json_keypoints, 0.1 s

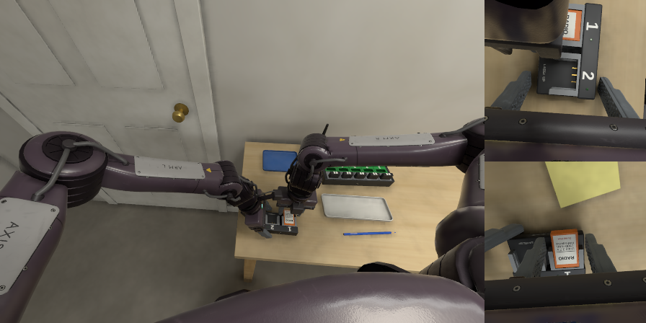R 365 -254 41, 1 0 -100, -35 -93 -1, 50. L 362 -178 18, -17 -44 -88, -93 36 0, 86. Base. Camera 129 -23 671, 60 -17 -78, -27 -96 0
{"right": {"points": [364.5, -254.4, 161.1, 377.7, -221.1, 41.3, 352.8, -286.7, 40.9]}, "left": {"points": [381.6, -124.9, 124.3, 312.2, -158.7, 18.2, 411.2, -196.5, 18.4]}, "base": [0.0, 0.0, 0.000]}

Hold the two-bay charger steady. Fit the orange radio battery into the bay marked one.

{"right": {"points": [364.7, -254.1, 180.2, 378.0, -220.7, 60.5, 353.1, -286.3, 60.0]}, "left": {"points": [381.5, -125.5, 126.4, 312.0, -159.3, 20.3, 411.4, -197.2, 20.6]}, "base": [-0.2, 0.2, 0.000]}
